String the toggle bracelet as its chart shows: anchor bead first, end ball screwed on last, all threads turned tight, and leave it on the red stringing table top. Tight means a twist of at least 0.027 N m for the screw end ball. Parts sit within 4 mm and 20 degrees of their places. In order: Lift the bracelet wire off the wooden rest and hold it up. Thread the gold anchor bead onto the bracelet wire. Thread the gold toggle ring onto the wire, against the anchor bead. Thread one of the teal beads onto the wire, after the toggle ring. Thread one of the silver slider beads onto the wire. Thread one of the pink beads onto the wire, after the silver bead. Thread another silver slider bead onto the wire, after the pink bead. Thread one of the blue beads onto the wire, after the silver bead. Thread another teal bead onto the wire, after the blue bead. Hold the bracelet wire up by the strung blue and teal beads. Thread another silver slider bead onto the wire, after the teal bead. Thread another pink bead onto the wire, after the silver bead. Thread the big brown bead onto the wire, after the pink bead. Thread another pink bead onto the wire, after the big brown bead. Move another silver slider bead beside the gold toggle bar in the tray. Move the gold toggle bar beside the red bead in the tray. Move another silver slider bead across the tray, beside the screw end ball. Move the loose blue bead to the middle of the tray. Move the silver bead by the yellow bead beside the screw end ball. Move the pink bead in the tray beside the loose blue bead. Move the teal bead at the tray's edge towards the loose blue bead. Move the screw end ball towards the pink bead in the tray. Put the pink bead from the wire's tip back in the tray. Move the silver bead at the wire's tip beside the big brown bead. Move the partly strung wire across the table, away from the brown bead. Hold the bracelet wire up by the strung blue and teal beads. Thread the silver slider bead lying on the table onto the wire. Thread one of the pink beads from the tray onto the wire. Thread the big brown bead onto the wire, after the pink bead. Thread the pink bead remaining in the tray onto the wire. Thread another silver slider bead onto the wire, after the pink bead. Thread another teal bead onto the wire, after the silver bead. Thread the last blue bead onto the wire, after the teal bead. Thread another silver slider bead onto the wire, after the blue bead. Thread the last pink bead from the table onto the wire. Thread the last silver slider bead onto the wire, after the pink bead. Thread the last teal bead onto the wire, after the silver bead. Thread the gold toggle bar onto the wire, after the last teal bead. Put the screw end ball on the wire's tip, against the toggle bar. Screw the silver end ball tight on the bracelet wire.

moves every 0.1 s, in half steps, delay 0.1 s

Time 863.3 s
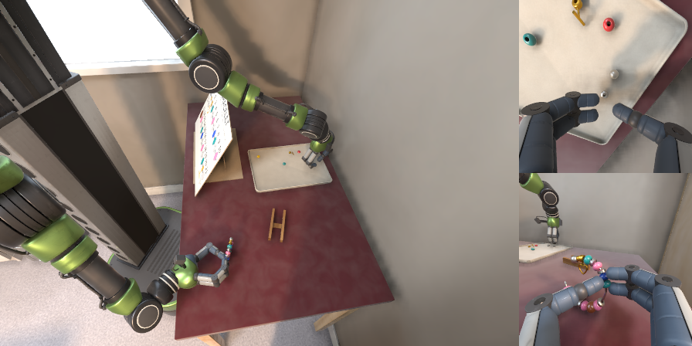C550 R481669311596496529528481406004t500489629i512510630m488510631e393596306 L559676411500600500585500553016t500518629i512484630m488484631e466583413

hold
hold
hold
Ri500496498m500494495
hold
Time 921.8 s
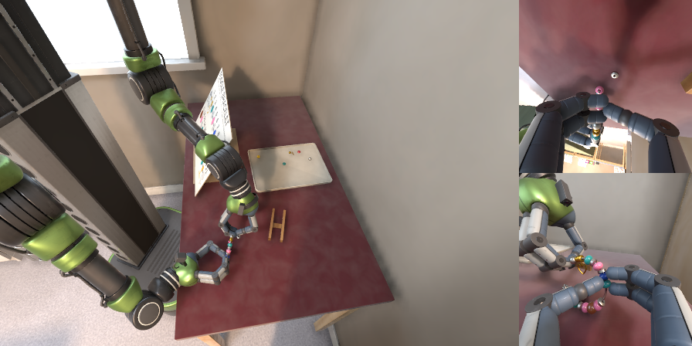C550 R481669313596496529528481406004t500489628i512509630m488511631e393596307 L485671330481588456598515487000t500506628i512495630m488496630e419598417

hold
hold
hold
hold
hold
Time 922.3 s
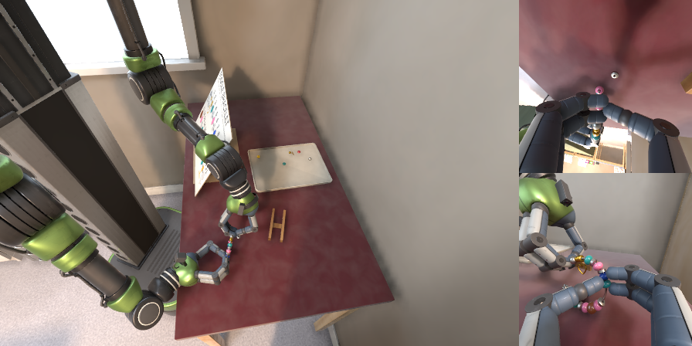C550 R481669313596496529528481406004t500489628i512509630m488511631e393596307 L485671330481588456598515487000t500506628i512495630m488496630e419598417

hold
hold
hold
hold
hold
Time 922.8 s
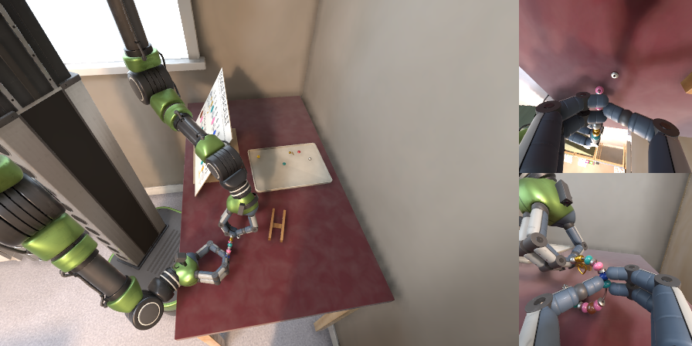C550 R481669313596496529528481406004t500489628i512509630m488511631e393596307 L485671330481588456598515487000t500506628i512495630m488496630e419598417

hold
hold
hold
hold
hold
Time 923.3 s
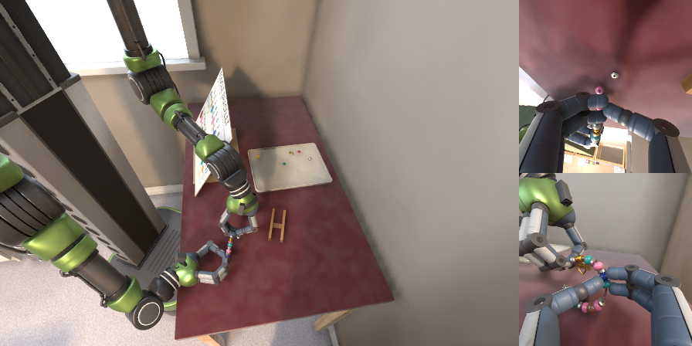C550 R481669313596496529528481406004t500489628i512509630m488511631e393596307 L485671330481588456598515487000t500506628i512495630m488496630e419598417

hold
hold
hold
hold
hold
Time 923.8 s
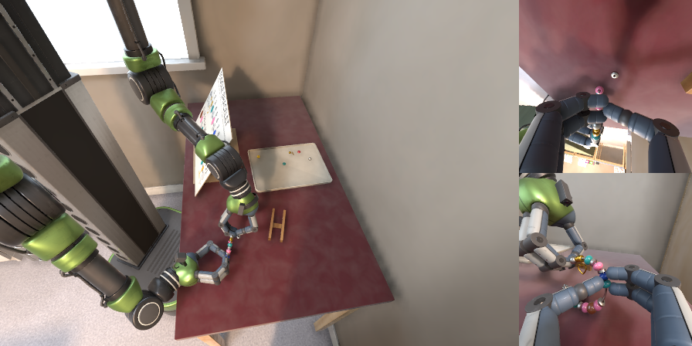C550 R481669313596496529528481406004t500489628i512509630m488511631e393596307 L485671330481588456598515487000t500506628i512495630m488496630e419598417

hold
hold
hold
hold
hold
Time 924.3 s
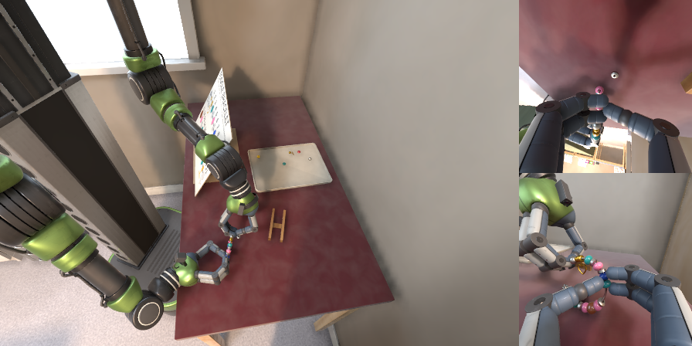C550 R481669313596496529528481406004t500489628i512509630m488511631e393596307 L485671330481588456598515487000t500506628i512495630m488496630e419598417

hold
hold
hold
hold
hold
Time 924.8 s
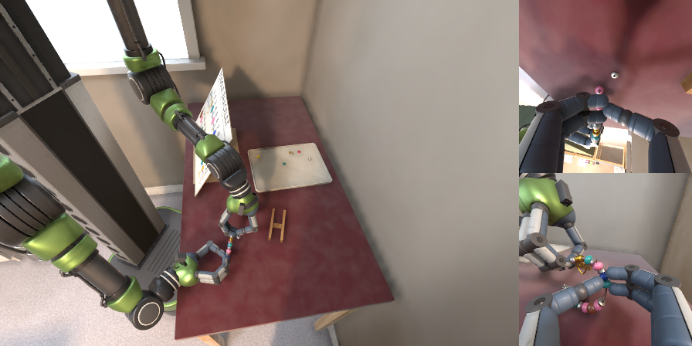C550 R481669313596496529528481406004t500489628i512509630m488511631e393596307 L485671330481588456598515487000t500506628i512495630m488496630e419598417

hold
hold
hold
hold
hold
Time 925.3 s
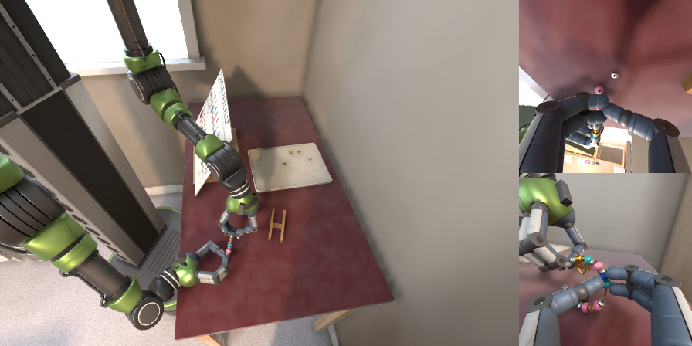C550 R481669313596496529528481406004t500489628i512509630m488511631e393596307 L485671330481588456598515487000t500506628i512495630m488496630e419598417

hold
hold
hold
hold
hold
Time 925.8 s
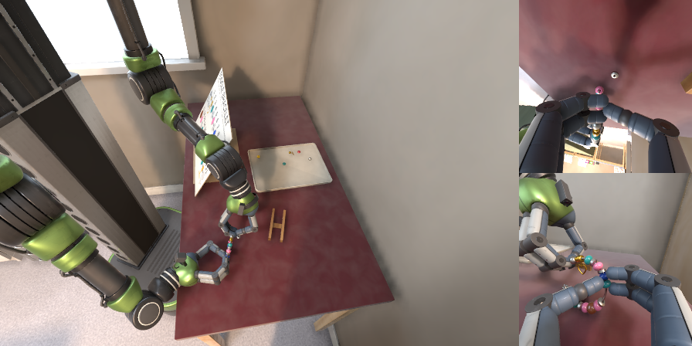C550 R481669313596496529528481406004t500489628i512509630m488511631e393596307 L485671330481588456598515487000t500506628i512495630m488496630e419598417

hold
hold
hold
hold
hold
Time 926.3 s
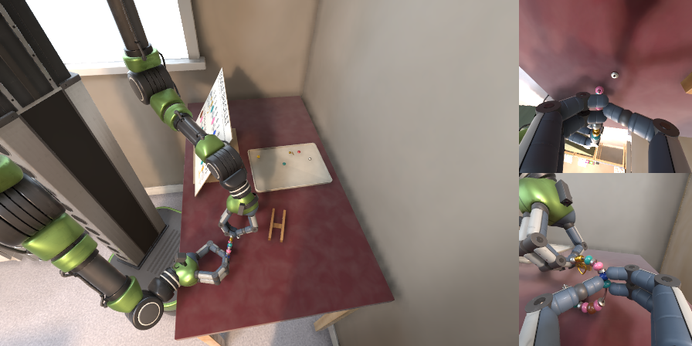C550 R481669313596496529528481406004t500489628i512509630m488511631e393596307 L485671330481588456598515487000t500506628i512495630m488496630e419598417

hold
hold
hold
hold
hold
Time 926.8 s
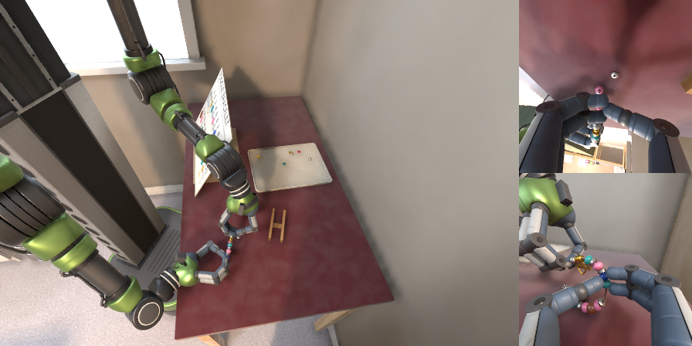C550 R481669313596496529528481406004t500489628i512509630m488511631e393596307 L485671330481588456598515487000t500506628i512495630m488496630e419598417

L499498498
hold
L499496498
hold
hold
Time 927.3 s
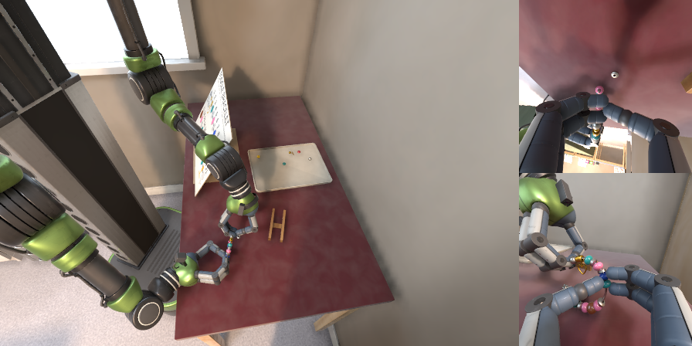C550 R481669313596496529528481406004t500489628i512510630m488511631e393596307 L485671330481588456598515487000t500506628i512495630m488496630e420598417

hold
Rt500503499i500497498
hold
hold
hold
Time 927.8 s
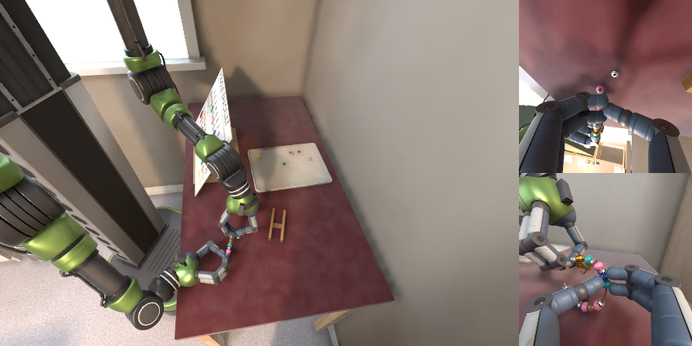C550 R481669313596496529528481406004t500489628i512509630m488511631e393596307 L485670330481588456598515487000t500506628i512495630m488496630e420598417

hold
hold
hold
hold
hold
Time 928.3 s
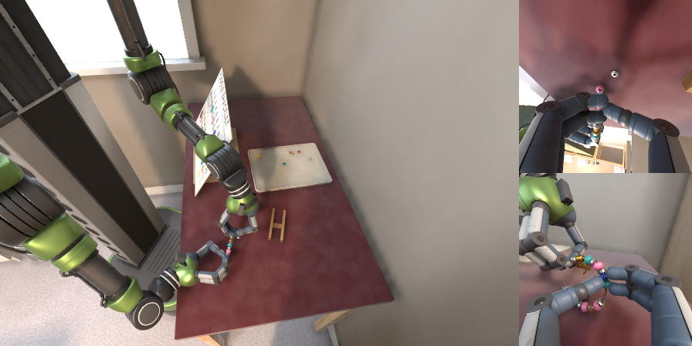C550 R481669313596496529528481406004t500489629i512509630m488511631e393596307 L485670330481588456598515487000t500506628i512495630m488496630e420598417

hold
hold
hold
hold
hold
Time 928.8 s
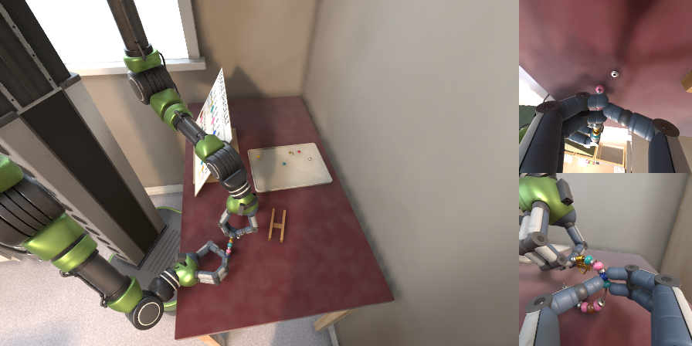C550 R481669313596496529528481406004t500489629i512509630m488511631e393596307 L485670330481588456598515487000t500506628i512495630m488496630e420598417

L499498498
hold
hold
L499496498
hold
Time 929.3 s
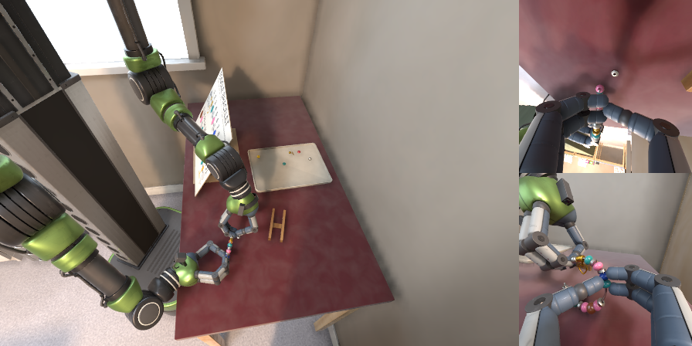C550 R481669313596496529528481406004t500489629i512509630m488511631e393596307 L485670329481588456598515487000t500506628i512495630m488496630e420598416

hold
hold
hold
hold
hold
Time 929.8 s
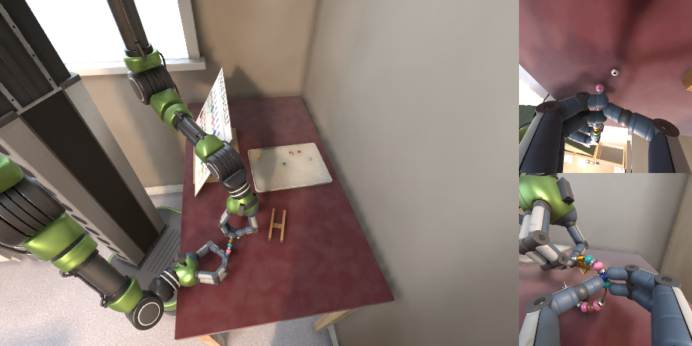C550 R481669313596496529528481406004t500489629i512509630m488511631e393596307 L485670329481588456598515487000t500506628i512495630m488496630e420598416

hold
hold
hold
hold
hold
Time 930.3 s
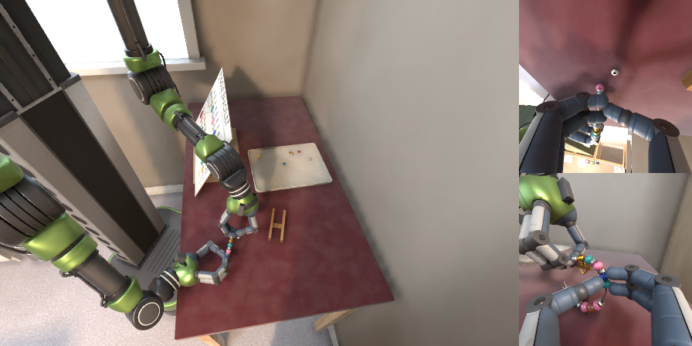C550 R481669313596496529528481406004t500489629i512509630m488511631e393596307 L485670329481588456598515487000t500506628i512495630m488496630e420598416

hold
hold
hold
hold
hold
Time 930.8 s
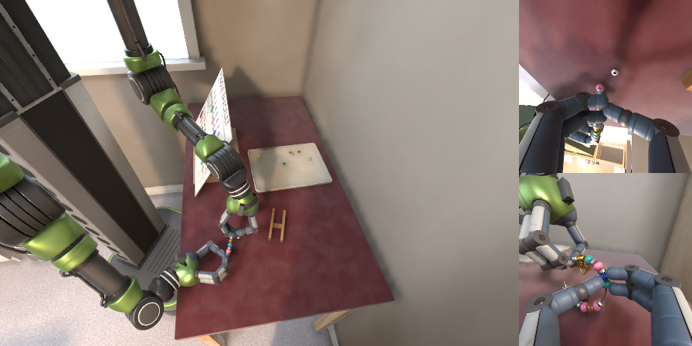C550 R481669313596496529528481406004t500489629i512509630m488511631e393596307 L485670329481588456598515487000t500506628i512495630m488496630e420598416

L497500500
R496498501 L496500501
R494500502502502499500 L494498499503502500500
R491500502503504500500 L493498501504504499500
R488500502504504499500 L491496502506504498500
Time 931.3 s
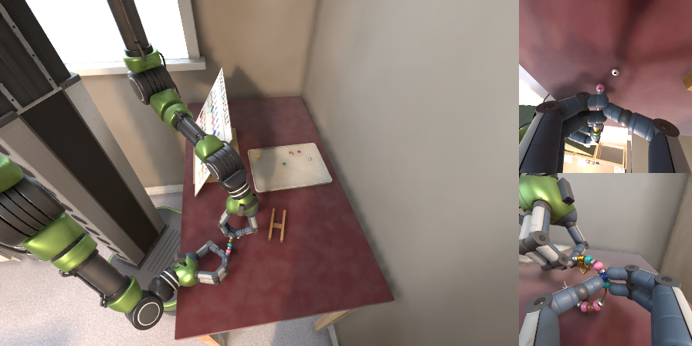C550 R481669313596495529528482406004t500489629i512509630m488511631e392596307 L485670329481588456598515487000t500506628i512495630m488496630e420598416

R485500504506504501500 L488496502507504499500
R483500504506504501500 L486496501509504498500
R481502505507506499500 L486496501509506498500
R481502505506506498500 L486496501509506498500
R481502505506506498500 L486496501509508498500
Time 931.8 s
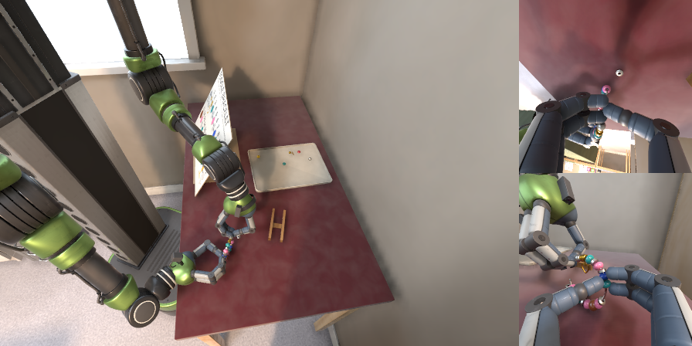C550 R478669313596495526525485404004t500489629i512509630m488511631e390597308 L483670329480590461598515484000t500506628i512495630m488496630e420598416

R483502504507506499500 L486496501509506498500
R483500504507506499500 L486496501509506498500
R483500504507506499500 L486496501507506499500
R483500504504506499500 L487496500507506499500
R484500503504506499500 L488496502
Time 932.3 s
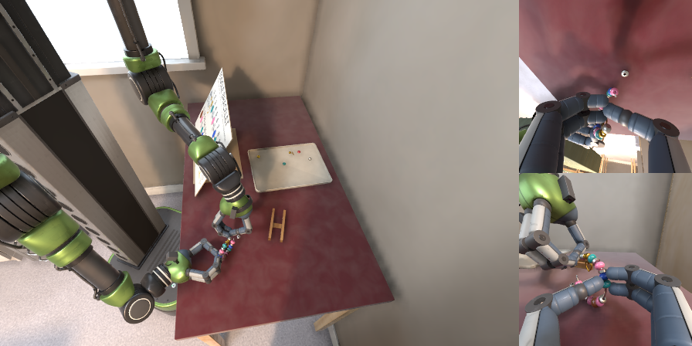C550 R475669313597493522521489403004t500489629i512509630m488511631e389597309 L480669330480592467597514481000t500506628i512495630m488496630e420598416

R487500503 L490496500504504499500
R490500503504504499500 L491498502504504499500
hold
L496498501
hold
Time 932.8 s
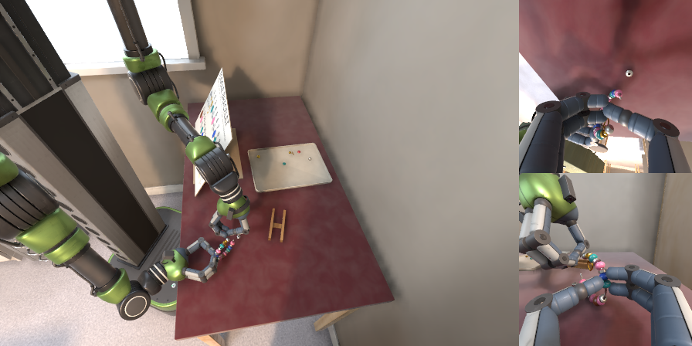C550 R473670314598492519518492402004t500489629i512509630m488511631e387597310 L479669330479593471597515479000t500506628i512495630m488496630e420598416

hold
hold
hold
hold
hold
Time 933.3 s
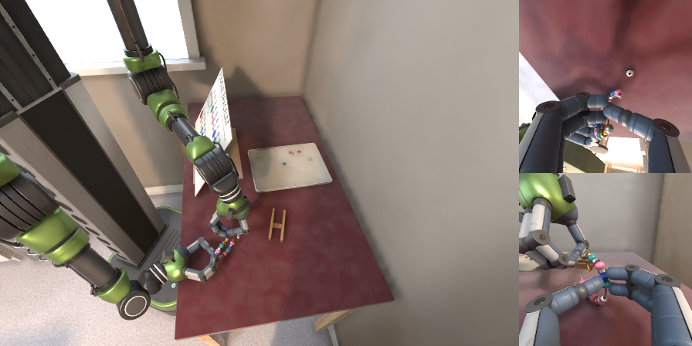C550 R473670314598492518518492402004t500489629i512509630m488511631e387597310 L478669330479593471597515478000t500506628i512495630m488496630e420598416

hold
hold
hold
hold
hold
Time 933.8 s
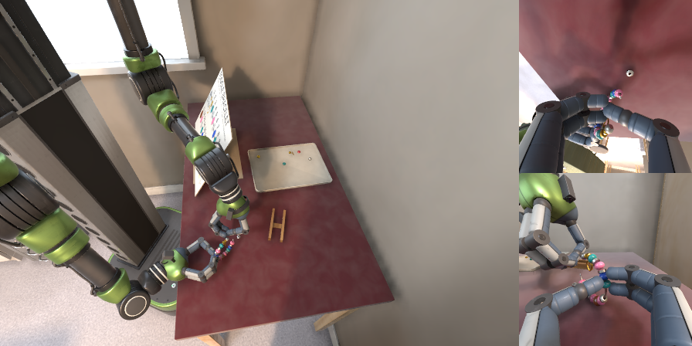C550 R473670314598492518518492402004t500489629i512509630m488511631e387597310 L478669330479593471597515478000t500506628i512495630m488496630e420598416

hold
hold
hold
Ri500498499m500492494
hold
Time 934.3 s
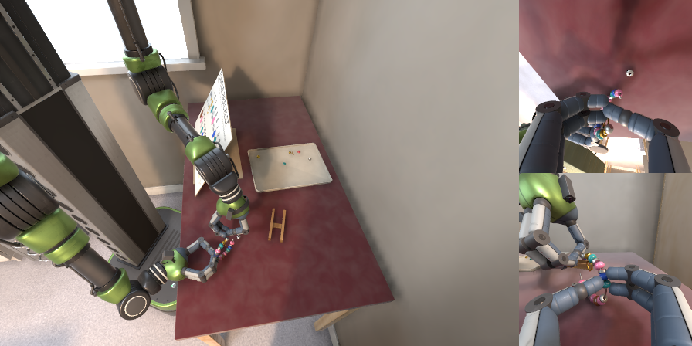C550 R473670314598492518518492402004t500489629i512509630m488511631e387597310 L478669330479593471597515478000t500506628i512495630m488496630e420598416

hold
hold
hold
hold
hold
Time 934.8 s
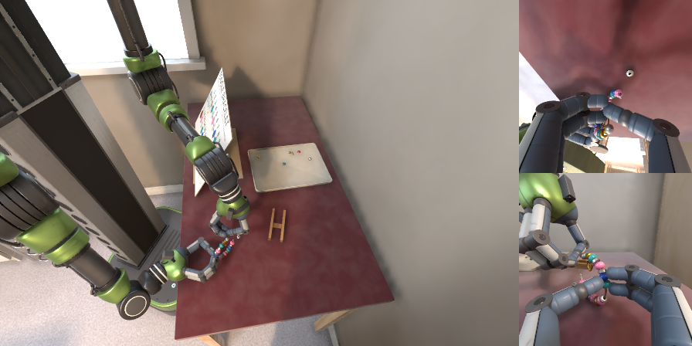C550 R473670314598492518518492402004t500489629i512510630m488511630e387597310 L478669330479593471597515478000t500506628i512495630m488496630e420598416

hold
hold
hold
hold
hold
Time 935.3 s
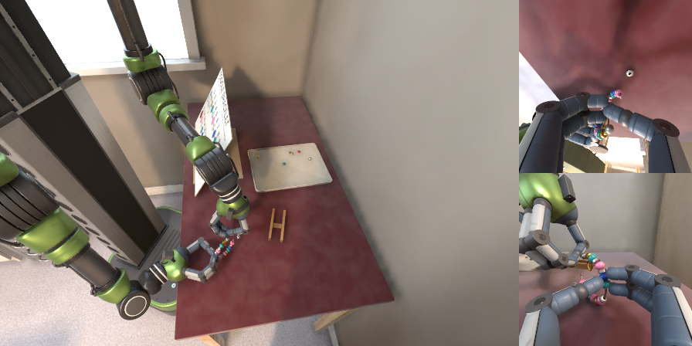C550 R473670314598492518518492402004t500489629i512510630m488511630e387597310 L478669330479593471597515478000t500506628i512495630m488496630e420598416

hold
hold
hold
hold
hold
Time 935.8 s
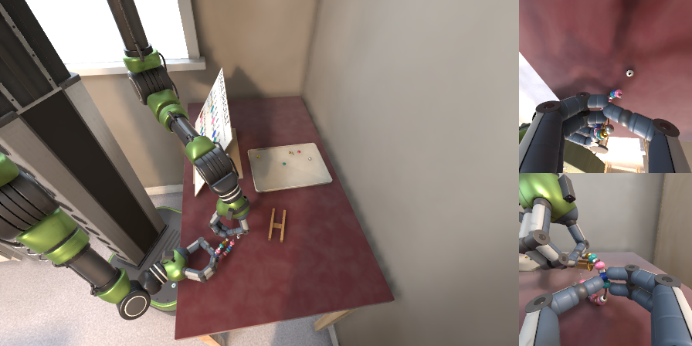C550 R473670314598492518518492402004t500489629i512510630m488510630e387597310 L478669330479593471597515478000t500506628i512495630m488496630e420598416

hold
hold
hold
hold
hold
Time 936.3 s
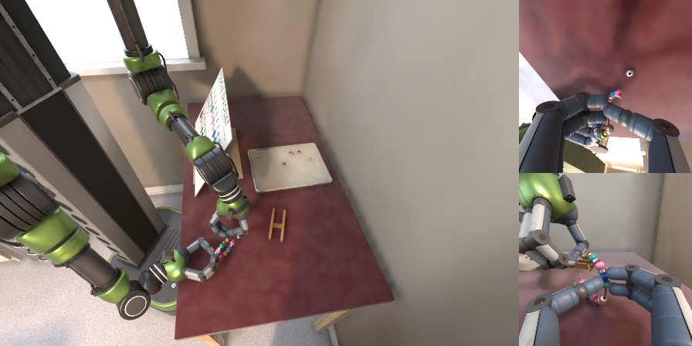C550 R473670314598492518518492402004t500489629i512510630m488510630e387597310 L478669330479593471597515478000t500506628i512495630m488496630e420598416

hold
hold
hold
hold
hold
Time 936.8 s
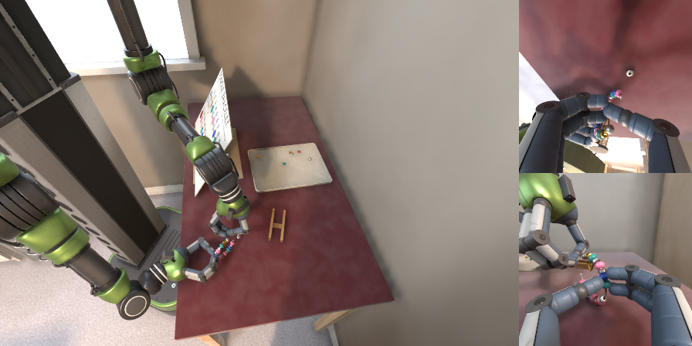C550 R473670314598492518518492402004t500489629i512510630m488510630e387597310 L478669330479593471597515478000t500506628i512495630m488496630e420598416

hold
hold
hold
hold
hold
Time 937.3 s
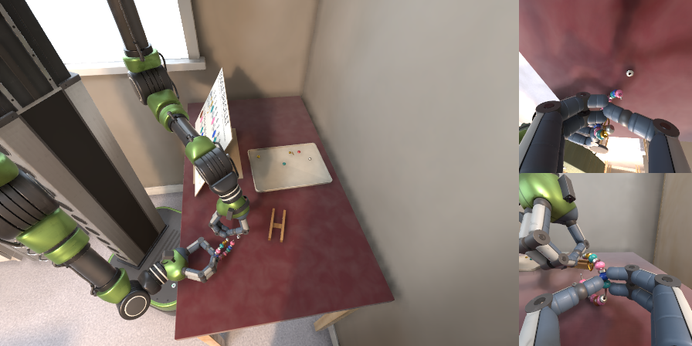C550 R473670314598492518518492402004t500489629i512510630m488510630e387597310 L478669330479593471597515478000t500506628i512495630m488496630e420598416

hold
hold
hold
hold
hold
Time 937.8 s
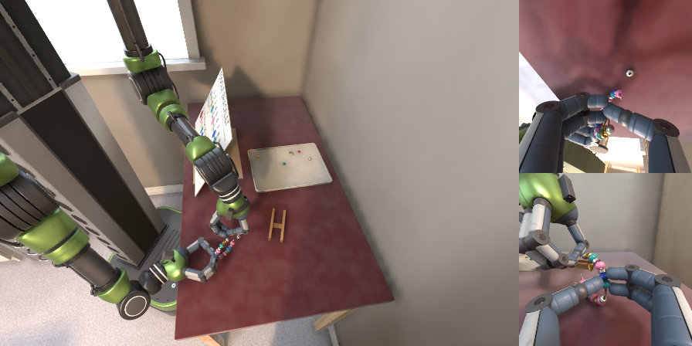C550 R473670314598492518518492402004t500489629i512510630m488510630e387597310 L478669330479593471597515478000t500506628i512495630m488496630e420598416

hold
hold
hold
hold
hold
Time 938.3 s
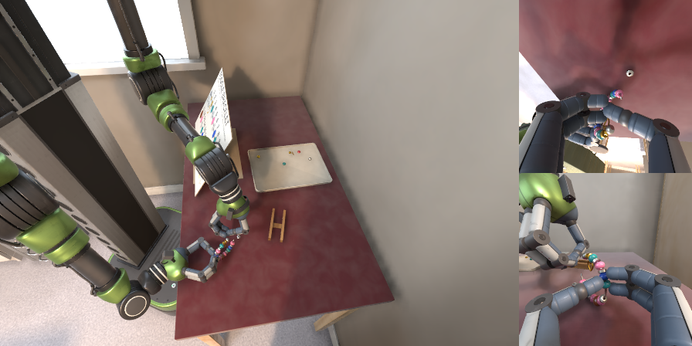C550 R473670314598492518518492402004t500489629i512510630m488510630e387597310 L478669330479593471597515478000t500506628i512495630m488496630e420598416

hold
hold
hold
hold
hold
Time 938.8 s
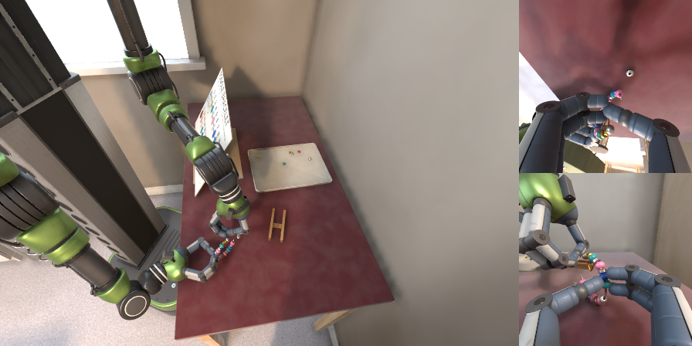C550 R473670314598492518518492402004t500489629i512510630m488510630e387597310 L478669330479593471597515478000t500506628i512495630m488496630e420598416

hold
hold
hold
hold
hold
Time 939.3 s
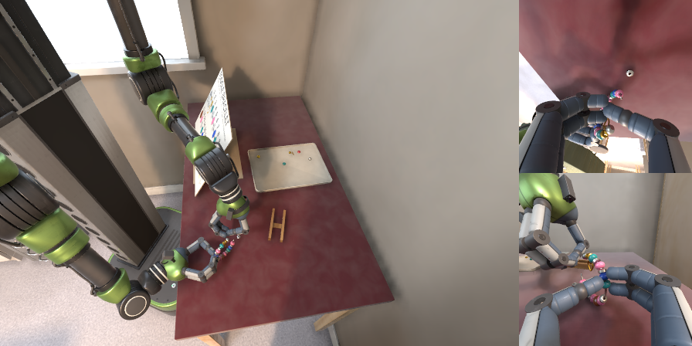C550 R473670314598492518518492402004t500489629i512510630m488510630e387597310 L478669330479593471597515478000t500506628i512495630m488496630e420598416

L501500507
L501502514
L502502522
R498500501500502500500 L503502526
R498500501500504500500 L503502526
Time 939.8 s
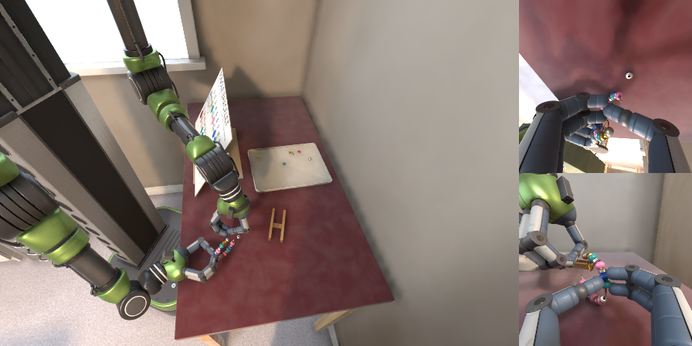C550 R473670314598492518518492402004t500489629i512510630m488510630e387597310 L479669331479593471597515478000t500506628i512495630m488496630e419598416

R498500501500506500500 L503502523
R500498500500510500500 L502502519
R500498500500512500500t500504498i500498500
R502498499500512500500
R500500500500514500500
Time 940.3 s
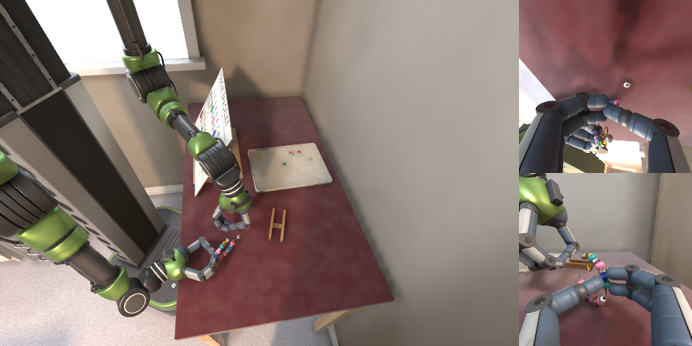C550 R473670313599492514513492401004t500489629i512510630m488510630e386597311 L479669335479593471597515479000t500506628i512495630m488496630e418598418

R502498499500514500500
R502500499500514500500
R502500499500516500500
R502498499500514500500
R503498500500514500500
